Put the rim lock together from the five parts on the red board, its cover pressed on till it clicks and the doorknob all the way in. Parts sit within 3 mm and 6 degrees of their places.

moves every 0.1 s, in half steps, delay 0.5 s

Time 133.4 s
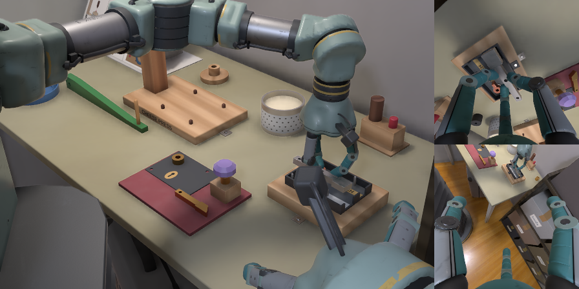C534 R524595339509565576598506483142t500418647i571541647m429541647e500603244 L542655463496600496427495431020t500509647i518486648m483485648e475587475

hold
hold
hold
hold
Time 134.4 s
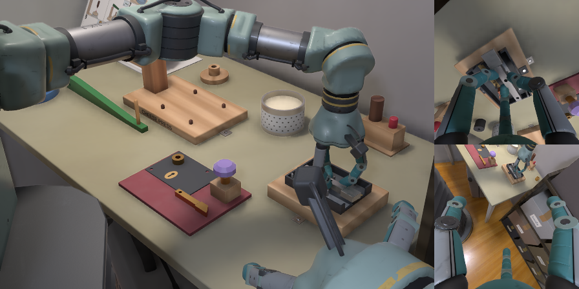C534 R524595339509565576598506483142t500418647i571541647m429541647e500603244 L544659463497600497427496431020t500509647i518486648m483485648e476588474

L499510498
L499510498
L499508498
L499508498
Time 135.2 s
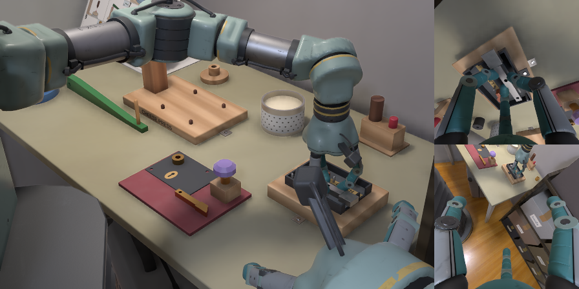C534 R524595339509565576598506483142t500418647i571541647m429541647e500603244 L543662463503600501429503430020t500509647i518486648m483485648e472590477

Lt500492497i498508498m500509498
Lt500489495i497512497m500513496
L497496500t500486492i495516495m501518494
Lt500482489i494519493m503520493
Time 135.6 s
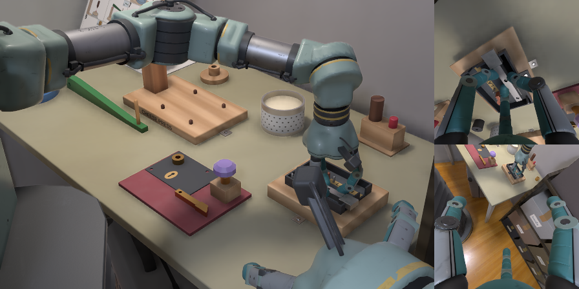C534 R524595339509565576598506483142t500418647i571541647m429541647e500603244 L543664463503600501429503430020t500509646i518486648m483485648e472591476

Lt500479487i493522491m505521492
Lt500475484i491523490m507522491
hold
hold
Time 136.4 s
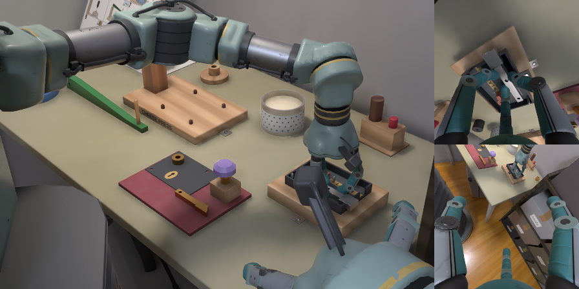C534 R524595339509565576598506483142t500418647i571541647m429541647e500603244 L543663463503600501429503430020t500510647i517487647m483487646e473591476

Lt500514504i501500500m498499500
Lt500513507i496502501m503502501
Lt500506507i493503501
Lt500499506m505503501
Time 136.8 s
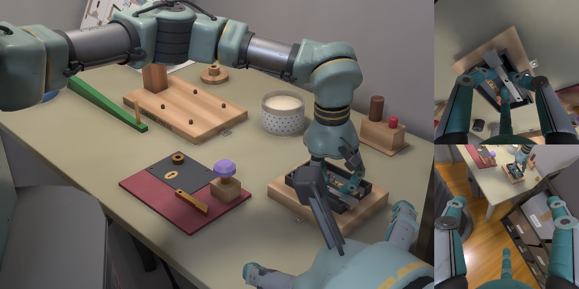C534 R524595339509565576598506483142t500418647i571541647m429541647e500603244 L543663463504600501429504430033t500512644i525483647m475482646e472591476

L493504495501500502500t500497504i497502500
L495506497t500500504
Lt500504502
Lt500508500
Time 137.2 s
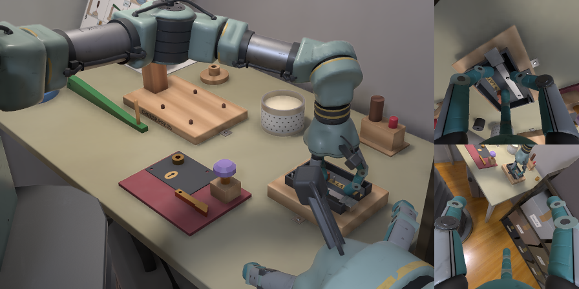C534 R524595339509565576598506483142t500418647i571541647m429541647e500603244 L543663463504600501429504430035t500514646i525483647m474482646e472591476

Lt500512498
Lt500512498
L495496497500498500500t500512500i497504499m504506500
L489472496500492500500t500514502m504505500
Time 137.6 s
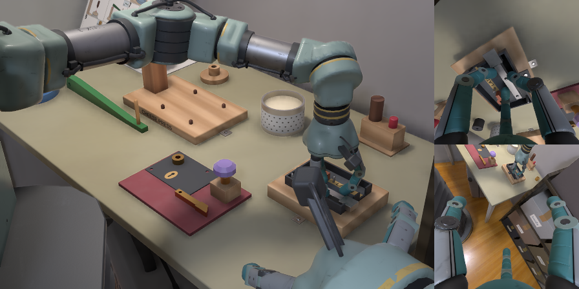C534 R524595339509565576598506483142t500418647i571541647m429541647e500603244 L543663463503600502429504430028t500509649i522485647m476483647e473591476

L481448495502482496500t500515504
L459438498503458487500t500515504i499501500
L438444500506434479500t500509503
L420456504506416469500t500498500
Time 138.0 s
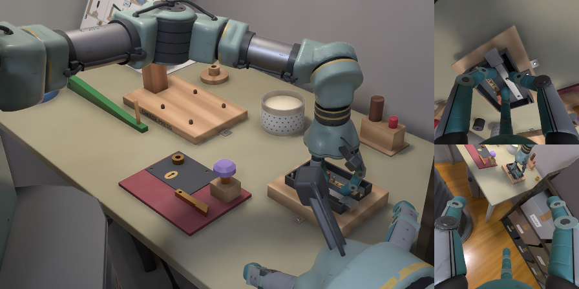C534 R524595339509565576598506483142t500418647i571541647m429541647e500603244 L543663463504600502429504430029t500513643i522485647m477484647e473591476

L413470505505408462500t500495499
L414478504501404457500t500495499
L417482504498404454500
L420484501493404454500
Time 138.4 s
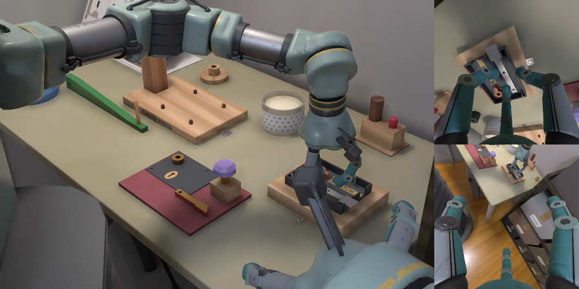C534 R524595339509565576598506483142t500418647i571541647m429541647e500603244 L539656463508600504441508419034t500529647i520488646m480488647e467588481

L422486503489404455500t500499500
L423488501481404456500
L424490503477404457500
L424492503471404462500
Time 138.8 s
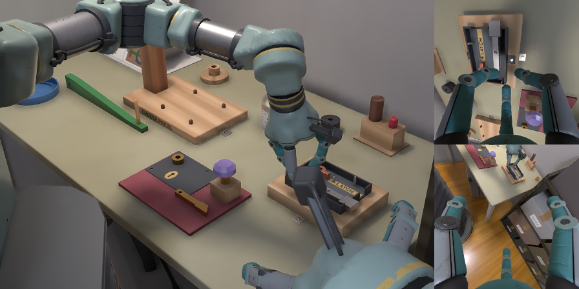C534 R524595339509565576598506483142t500418647i571541647m429541647e500603244 L527652464523596514488517402031t500524647i520488647m480488647e451589489

L424492503466404466500
L427492503461404472500
L427494503458404478500
L429496505454406486500
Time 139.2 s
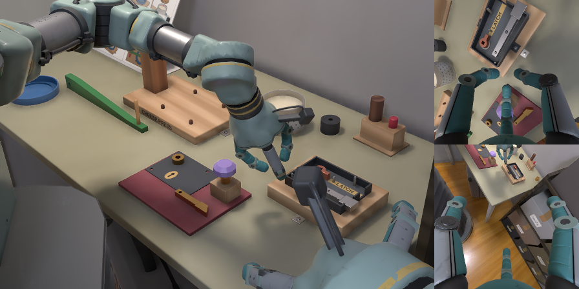C534 R524595339509565576598506483142t500418647i571541647m429541647e500603244 L516651465536591523539507408030t500523647i520488647m480488647e438590493

L427496506452406493500
L428498508453406500500
L427500506454404507500
L427506506455404511500
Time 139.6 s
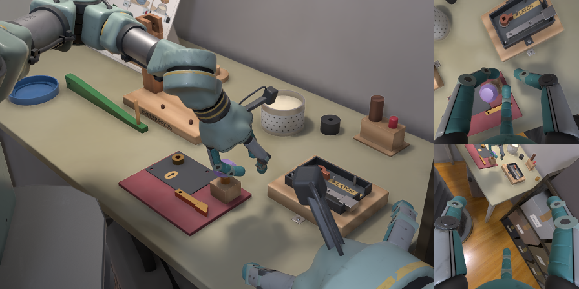C534 R524595339509565576598506483142t500418647i571541647m429541647e500603244 L505650465539589525577483439030t500523647i520488647m480488647e428589495

L427512506457404517500
L427520506460402520500
L427530506464404522500
L437544506471408521500
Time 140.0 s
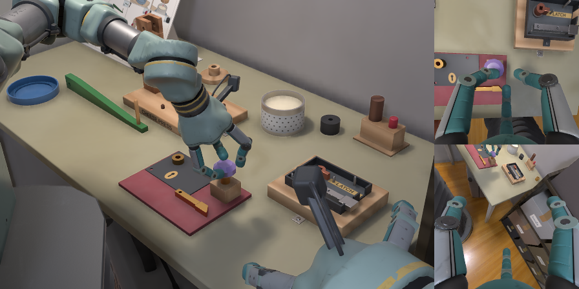C534 R524595339509565576598506483142t500418647i571541647m429541647e500603244 L494650466530593520595472487030t500523647i520488647m480488647e421585496

L449554504477418519500
L466556503486438514500
L480548501492460509500
L489532499
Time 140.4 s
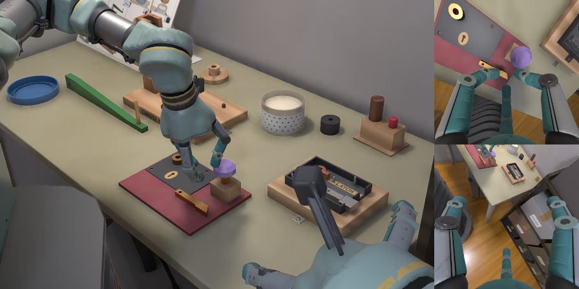C534 R524595339509565576598506483142t500418647i571541647m429541647e500603244 L483653467514599510590484540030t500523647i520488647m480488647e416582497

hold
L496506498
L499500498500498500500
hold
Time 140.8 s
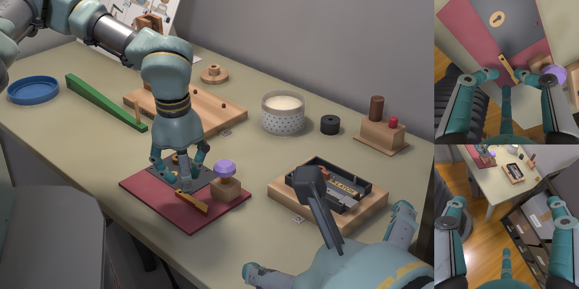C534 R524595339509565576598506483142t500418647i571541647m429541647e500603244 L476661467503600502570496571030t500523647i520488647m480488647e415582497

hold
hold
hold
hold
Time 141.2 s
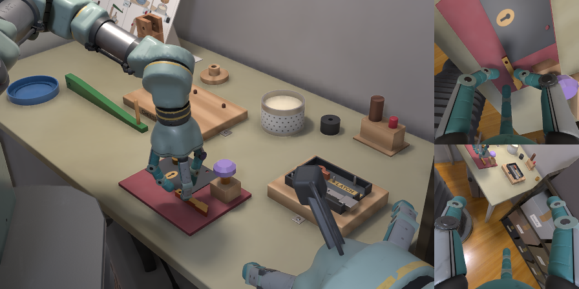C534 R524595339509565576598506483142t500418647i571541647m429541647e500603244 L476664467502600502568497574030t500523647i520488647m480488647e415583497

L501508502500506500500
L503518503500510500500
L504528505500510500500
L504532505500508500500
L503528503500506500500
L500524500
hold
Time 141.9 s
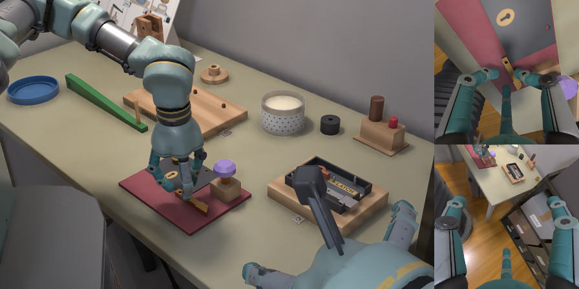C534 R524595339509565576598506483142t500418647i571541647m429541647e500603244 L476664468502600502568497573030t500523647i520488647m480488647e415584497

L499506498
hold
hold
Lt500490500i495503500m498500500
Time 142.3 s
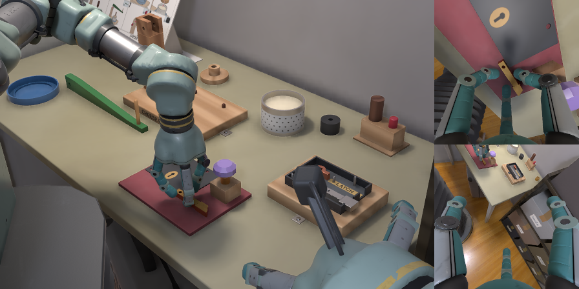C534 R524595339509565576598506483142t500418647i571541647m429541647e500603244 L477669468502600501571498570030t500523647i520488647m480488647e417586496

Lt500484499m506504500
Lt500483498i494504500m510507499
Lt500483496i493504499m509507500
Lt500479493i492507499m510508499
Lt500476489i491510496m511510496
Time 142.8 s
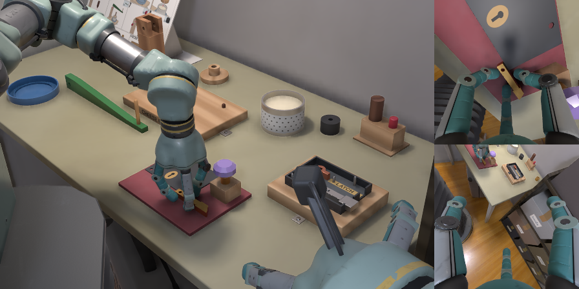C534 R524595339509565576598506483142t500418647i571541647m429541647e500603244 L477671468502600501572498570030t500523647i520488647m481488647e417586496

Lt500472484i490513494m512512494
Lt500470478i491516492m510514492
Li494519492m507515493
hold
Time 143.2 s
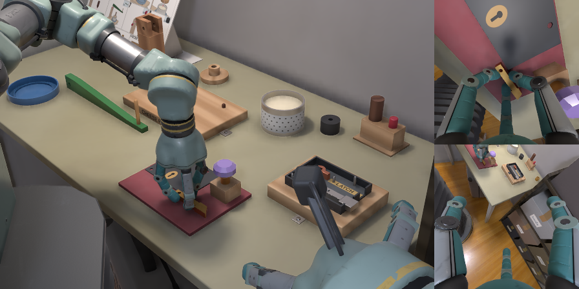C534 R524595339509565576598506483142t500418647i571541647m429541647e500603244 L477670468502600501572498570018t500512648i516488648m484489648e417586496

Lt500496496i499508497m501506497
Lt500493494i499512496m502510495
Lt500490492i498517494m502513495
Lt500484489i497519493m504516493
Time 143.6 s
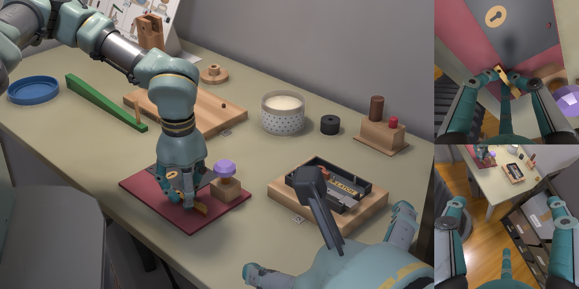C534 R524595339509565576598506483142t500418647i571541647m429541647e500603244 L477670468502600501571498570017t500508648i515486649m484487649e417586496

L499494498t500478487i496520493m505518494
L499476498t500476486i494520493m506519494
L502450499
L514418498
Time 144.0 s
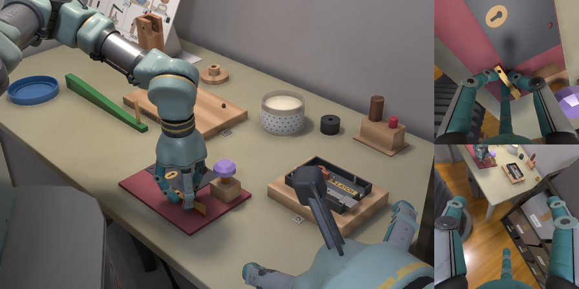C534 R524595339509565576598506483142t500418647i571541647m429541647e500603244 L477671468502600501571498570018t500511647i516488647m484488647e417586496

L533392499
L567386499
L600394498
L631418498498502501500e615536485
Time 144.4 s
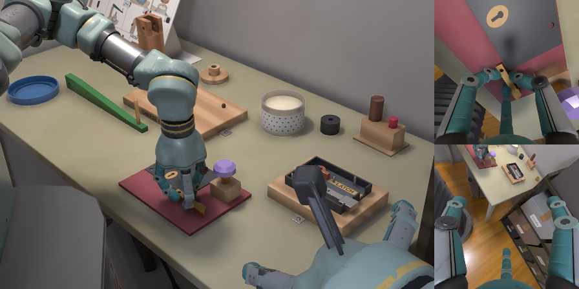C534 R524595339509565576598506483142t500418647i571541647m429541647e500603244 L477670468502600501571498570017t500513647i517492646m485490646e417586496

L649442498
L659466498
L665484498
L666498497502502499500
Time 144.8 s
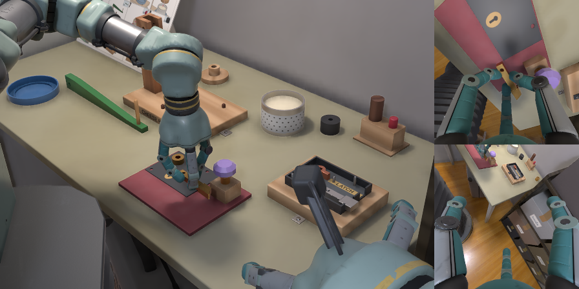C534 R524595339509565576598506483142t500418647i571541647m429541647e500603244 L483655469502600502571497570017t500513647i517492647m485491647e420585496

L666506497
L665514498
L662522498502502499500
L648534499
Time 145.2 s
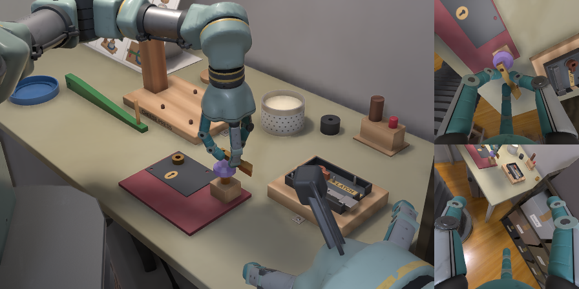C534 R524595339509565576598506483142t500418647i571541647m429541647e500603244 L505647469501600501572499569017t500513647i517492647m485491647e441591492

L625542500
L585546499
L548544499
L518532500
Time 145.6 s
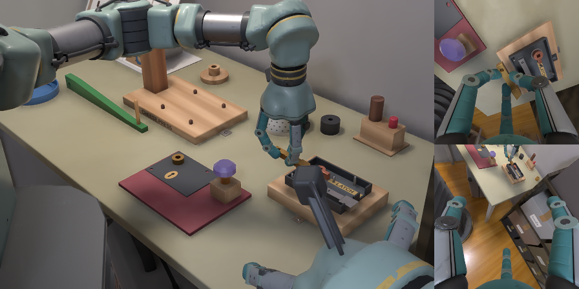C534 R524595339509565576598506483142t500418647i571541647m429541647e500603244 L530649469501600501573499569017t500513647i517492647m485491647e463593482

hold
L500506500
hold
hold
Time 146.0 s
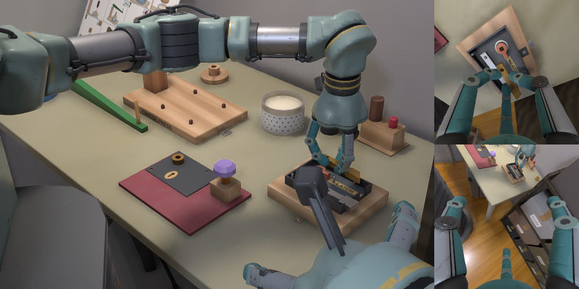C534 R524595339509565576598506483142t500418647i571541647m429541647e500603244 L549655469500600501573499568017t500513647i517492647m485491647e478595470

hold
L497496500
hold
hold
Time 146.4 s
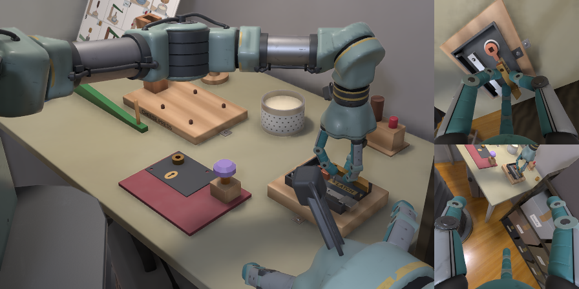C534 R524595339509565576598506483142t500418647i571541647m429541647e500603244 L551659469501600501573498568017t500513647i517492647m485491647e479596469

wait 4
L496498498500498497500
L493502498501492494500
L492506496499490493500
L495508497
L496510498
L499510498
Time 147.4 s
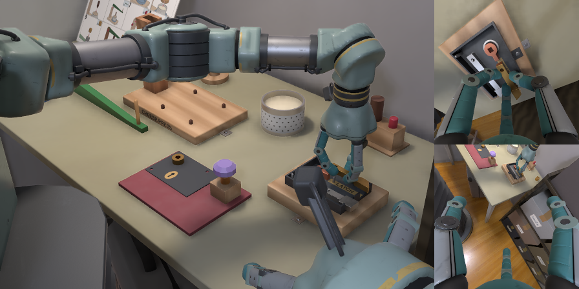C534 R524595339509565576598506483142t500418647i571541647m429541647e500603244 L551659469501600501573498568017t500513647i517492647m485491647e479596469

L499510498500498500500
L497510497
L496510498
L496510498
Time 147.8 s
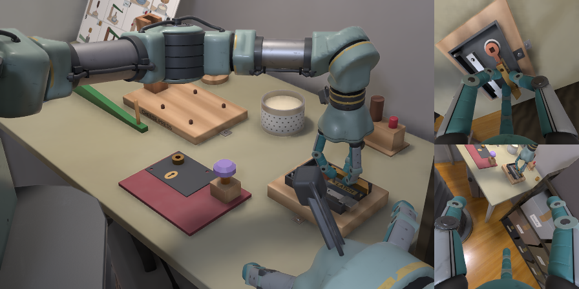C534 R524595339509565576598506483142t500418647i571541647m429541647e500603244 L550660469504600501570496571017t500513647i517492647m485491647e477598470

L497510500
L499512498
hold
L497504500
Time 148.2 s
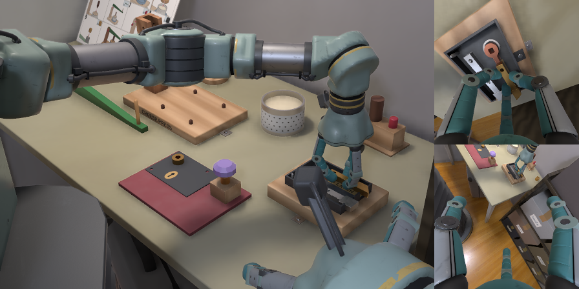C534 R524595339509565576598506483142t500418647i571541647m429541647e500603244 L550662469504600501569496572017t500513647i517492647m485491647e477599470

L497496500
Li497498500m501501500
Li496498500m501502499
Li494498500m502504499
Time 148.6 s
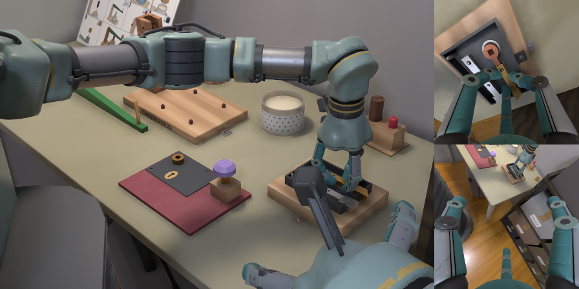C534 R524595339509565576598506483142t500418647i571541647m429541647e500603244 L550665469504600501569496572017t500513647i517492646m485491647e477600469

Li494502499m502509498
Li493507498m503515496
Lt500483490i495506498m503516496
Lt500503500i501502499m497508498
Lt500504499i504499498m494505498
